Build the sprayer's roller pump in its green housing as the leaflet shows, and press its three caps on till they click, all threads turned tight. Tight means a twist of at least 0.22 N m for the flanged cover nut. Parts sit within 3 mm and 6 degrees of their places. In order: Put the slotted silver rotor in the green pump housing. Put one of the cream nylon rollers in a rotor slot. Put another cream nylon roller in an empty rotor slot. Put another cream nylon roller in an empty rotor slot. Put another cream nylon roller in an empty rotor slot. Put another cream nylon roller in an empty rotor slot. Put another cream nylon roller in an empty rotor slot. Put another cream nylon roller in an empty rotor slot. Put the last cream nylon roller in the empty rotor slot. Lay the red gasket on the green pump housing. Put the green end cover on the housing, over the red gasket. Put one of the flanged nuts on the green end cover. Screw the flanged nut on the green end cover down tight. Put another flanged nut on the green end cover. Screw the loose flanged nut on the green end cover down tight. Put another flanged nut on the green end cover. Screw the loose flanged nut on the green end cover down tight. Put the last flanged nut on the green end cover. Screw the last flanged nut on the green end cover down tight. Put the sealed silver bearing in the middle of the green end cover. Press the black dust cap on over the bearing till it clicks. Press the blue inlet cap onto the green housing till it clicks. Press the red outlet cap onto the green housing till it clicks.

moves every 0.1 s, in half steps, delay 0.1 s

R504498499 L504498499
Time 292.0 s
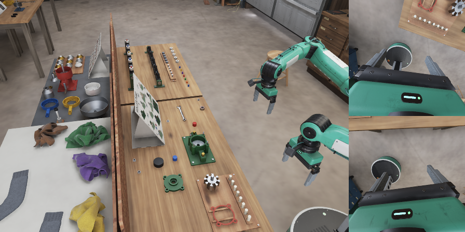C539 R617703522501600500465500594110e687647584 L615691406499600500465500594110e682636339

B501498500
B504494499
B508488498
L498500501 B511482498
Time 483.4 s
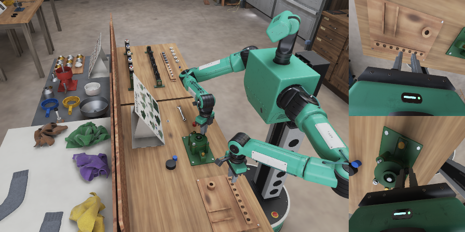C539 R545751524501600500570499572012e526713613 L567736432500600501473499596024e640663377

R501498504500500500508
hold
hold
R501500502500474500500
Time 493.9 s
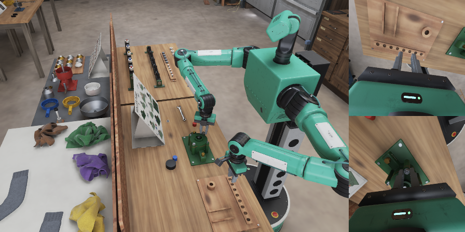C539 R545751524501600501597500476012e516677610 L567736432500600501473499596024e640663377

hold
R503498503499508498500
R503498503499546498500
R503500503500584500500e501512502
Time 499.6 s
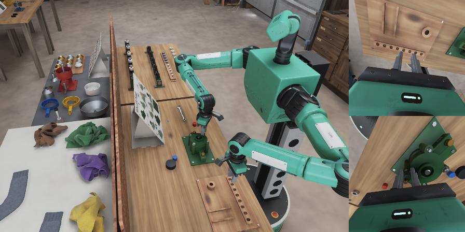C539 R545751524501600501476501403020e517685611 L567736432500600501473499596024e640663377

R501498504500396500500
R503498503500396500500
R501498502500396500500
R500498503500396500500
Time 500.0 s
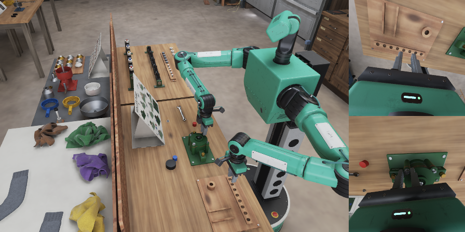C539 R546751524501600500553500415020e516680610 L567736432500600501473499596024e640663377

R503498503500396500500
R503498503500402500500
R501498502500440500500
R501500502499480498500
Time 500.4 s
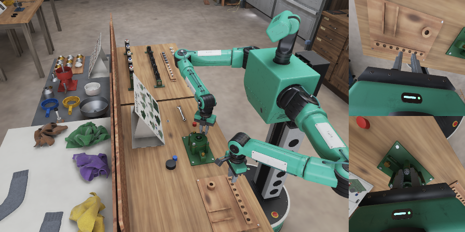C539 R545751524500600501596500473020e516677610 L567736432500600501473499596024e640663377

hold
hold
R501498502498500501480
hold
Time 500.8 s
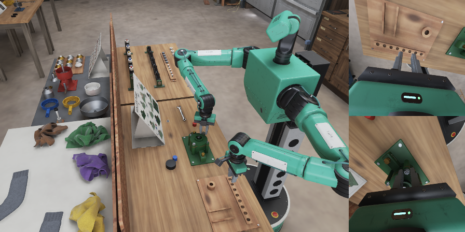C539 R545751524501600500597499476020e516677610 L567736432500600501473499596024e640663377

hold
hold
R503498503500508500500
R503498503500544500500e500498497
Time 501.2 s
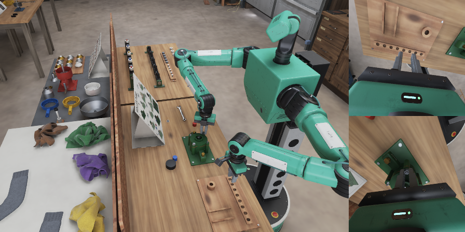C539 R545751524501600500597499476012e516677610 L567736432500600501473499596024e640663377

R503498503500582500500
R503498503500596500500
R503498503500598500500
R503498503500600500500
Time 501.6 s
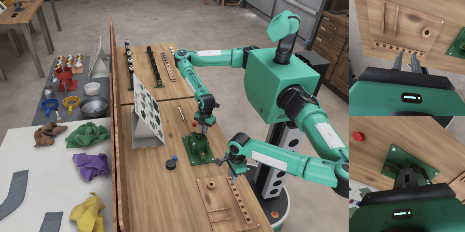C539 R545751524501600500566500425012e516680611 L567736432500600501473499596024e640663377

R503498503500600500500
R503498503500600500500
R503498503500600500500e503518503
R503498503499600498500
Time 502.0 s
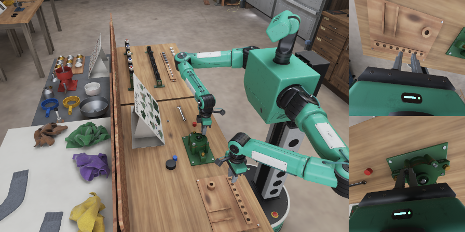C539 R545751524500600500494500400012e517684612 L567736432500600501473499596024e640663377

R503498503499600498500
R503498503500600500500
R503498503500598500500e503514500
R501498502500598500500
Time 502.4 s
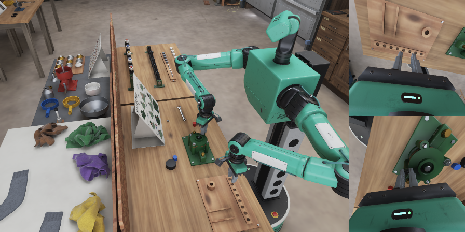C539 R545752524500600500426500432012e518689612 L567736432500600501473499596024e640663377

R501498502500600500500
R501498502499600498500
R501498502499600498500
R501498502500600500500
